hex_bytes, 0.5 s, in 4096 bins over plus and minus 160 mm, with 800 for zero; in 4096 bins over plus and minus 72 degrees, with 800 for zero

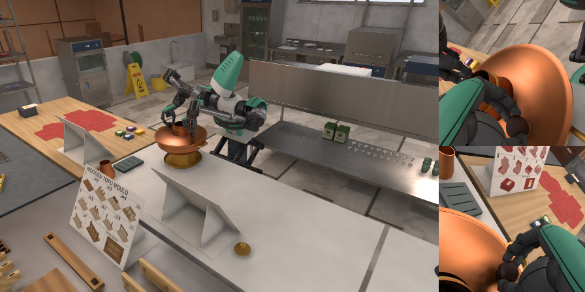R -320 751 1666, 0 100 0, -99 0 15, 24, tips 15 26 124, 24 64 125, 5 66 125, -10 42 57, -22 41 51. L -162 751 1530, 0 100 0, 38 0 -92, 23, tips 16 -25 124, 23 -63 125, 5 -63 125, -10 -42 56, -22 -41 51. Base. Camera 981, 0 48 88, 100 0 0

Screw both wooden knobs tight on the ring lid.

84181A7FB8037FA7A5E968118597DD7F67DF7F57FF7D87EF80480A7F48008008008647D97FC7FE7FC7A9EA48008008008008008008008008008007F37FE800800800800800800
